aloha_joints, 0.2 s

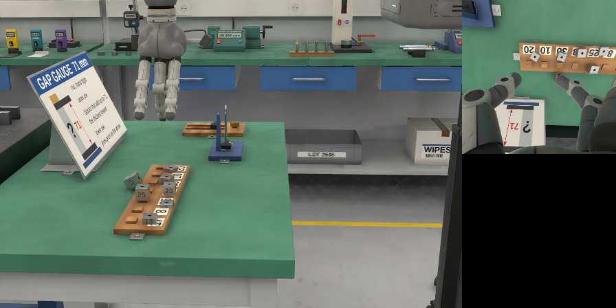R joints -5 51 8 93 -22 44 -82, 640 108 1015, -1 0 -100, 2 100 0, 59, tips 0 -42 175, 30 125 157, 0 40 178, -30 125 157. Torso joints 979. Base. Camera 441 1365 1298, 5 -95 -30, -100 -5 -1
[-0.084, 0.882, 0.137, 1.618, -0.377, 0.767, -1.433, 0.39, 0.000, -0.042, 0.175, 0.030, 0.125, 0.157, 0.000, 0.040, 0.178, -0.030, 0.125, 0.157, 0.979, 0.000, 0.000, 0.000]

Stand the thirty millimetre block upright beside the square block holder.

[-0.134, 0.935, 0.138, 1.512, -0.387, 0.819, -1.414, 0.39, 0.000, -0.042, 0.175, 0.030, 0.125, 0.157, 0.000, 0.040, 0.178, -0.030, 0.125, 0.157, 0.979, 0.000, 0.000, 0.000]
